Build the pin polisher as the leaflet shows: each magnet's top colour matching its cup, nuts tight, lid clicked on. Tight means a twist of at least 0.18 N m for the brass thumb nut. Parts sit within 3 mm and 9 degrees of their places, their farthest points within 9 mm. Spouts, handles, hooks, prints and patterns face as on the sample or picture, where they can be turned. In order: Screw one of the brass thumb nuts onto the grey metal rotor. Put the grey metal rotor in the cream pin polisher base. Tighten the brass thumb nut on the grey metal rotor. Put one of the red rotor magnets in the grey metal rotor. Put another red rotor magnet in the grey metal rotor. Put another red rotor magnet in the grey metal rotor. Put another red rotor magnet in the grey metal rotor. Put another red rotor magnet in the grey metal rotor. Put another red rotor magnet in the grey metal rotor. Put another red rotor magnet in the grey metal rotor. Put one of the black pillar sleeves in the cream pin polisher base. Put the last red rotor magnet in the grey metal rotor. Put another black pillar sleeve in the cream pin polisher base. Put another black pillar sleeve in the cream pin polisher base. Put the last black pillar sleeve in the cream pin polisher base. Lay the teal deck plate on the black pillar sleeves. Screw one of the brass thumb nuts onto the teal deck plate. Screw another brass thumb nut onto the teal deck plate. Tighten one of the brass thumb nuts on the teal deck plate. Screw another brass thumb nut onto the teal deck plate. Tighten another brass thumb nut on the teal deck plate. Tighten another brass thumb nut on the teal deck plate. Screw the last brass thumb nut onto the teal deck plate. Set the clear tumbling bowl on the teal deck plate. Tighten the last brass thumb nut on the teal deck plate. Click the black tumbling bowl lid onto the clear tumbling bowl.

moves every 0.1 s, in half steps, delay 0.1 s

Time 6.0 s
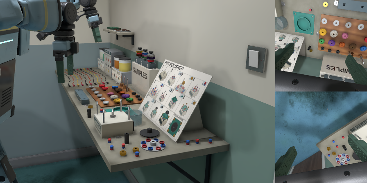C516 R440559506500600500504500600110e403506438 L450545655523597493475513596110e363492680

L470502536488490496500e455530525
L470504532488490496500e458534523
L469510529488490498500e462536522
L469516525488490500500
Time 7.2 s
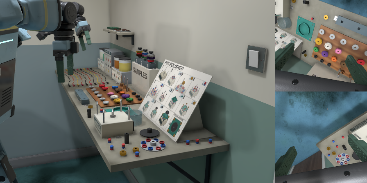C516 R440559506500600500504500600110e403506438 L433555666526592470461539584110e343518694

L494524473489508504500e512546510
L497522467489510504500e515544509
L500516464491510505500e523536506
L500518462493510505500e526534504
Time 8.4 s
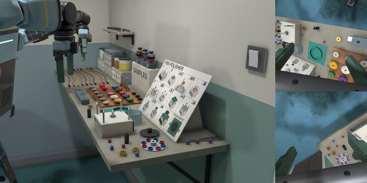C516 R440559506500600500504500600110e403506438 L432564643508589454479546586110e359538696

L499494467508514503500e535486496
L501492472510514502500e534480493
L499492471512514500500e534480491
L498490475512512500500e528480492
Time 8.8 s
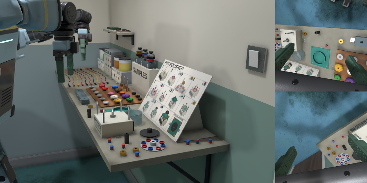C516 R440559506500600500504500600110e403506438 L432563636503591459488541590110e367536695

L497490481512510500500e524478492
L496490485512510500500e522474491
L496490487512508500500e520474491
L497490491514508500500e520476491
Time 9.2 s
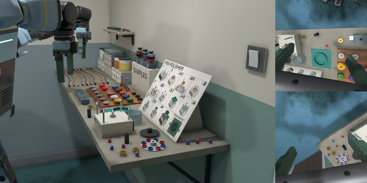C516 R440559506500600500504500600110e402506439 L432561632500595468496532595110e372531693

L497490493514506500500e518476491
L495488495514506500500e512472492
L494488499512504498500e505472493
L496488499512504498500e505472493
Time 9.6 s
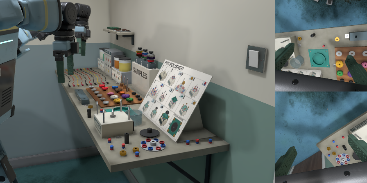C516 R440559506500600500504500600110e403506438 L431558630498598478501522598110e376526691

L498492502512504500500e510478491
L498488502512502500500e505474493
L497490504511500498500e499472494
L495492503511500498500
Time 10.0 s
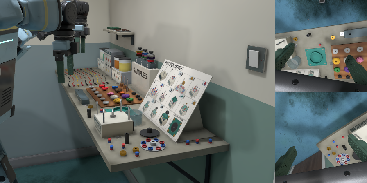C516 R440559506500600500504500600110e403506438 L430556630498599487503513599110e377520689

L495492505510502500500
L497492506508502499500e503482494
L499492504508500499500e499482496
L497492504506500499500e501486496
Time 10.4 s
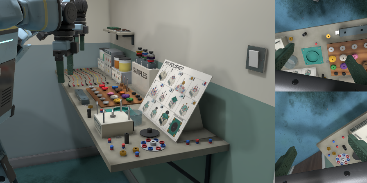C516 R440559506500600500504500600110e402506439 L430554631499600495504505600110e377516688

Re500500498 L497498504506500501500e498488498
L497496504e497486495
L498496502502500500500e498496500
L500494502502500498500e498496500
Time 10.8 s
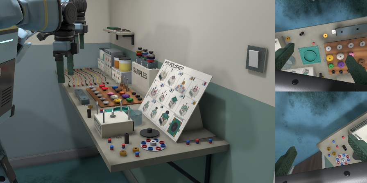C516 R440559506500600500504500600110e403506439 L429553632499600499504501600110e376513687

hold
hold
hold
hold
